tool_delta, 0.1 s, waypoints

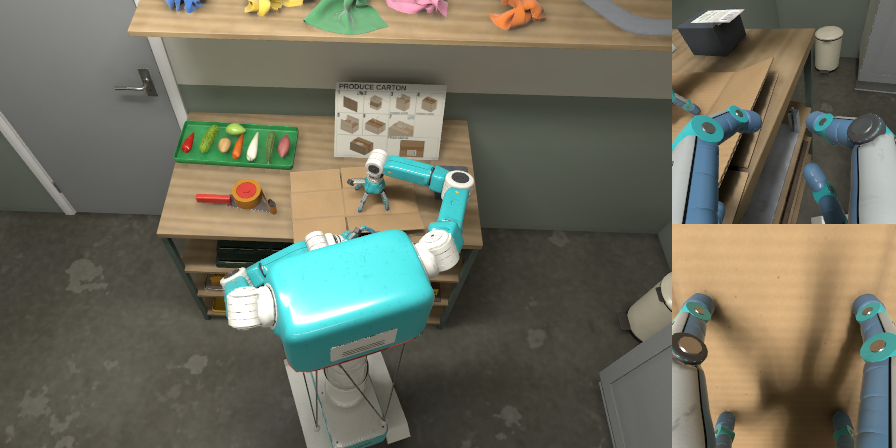R 137 1619 1155, -3 100 0, 63 2 78, 126, tips 0 -73 123, 72 0 123, 0 72 123, -72 0 124. L 121 1553 921, 85 44 30, 51 -53 -67, 101, tips 0 32 123, 32 0 123, 0 -83 115, -32 0 123. Base. Camera 1642, 0 84 54, 100 0 0

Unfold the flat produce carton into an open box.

R498501507499499500492t500504502i498500501m500498501r502500501 L547500490501500502502t500500500i500500500m500497499r500500500 B500500500
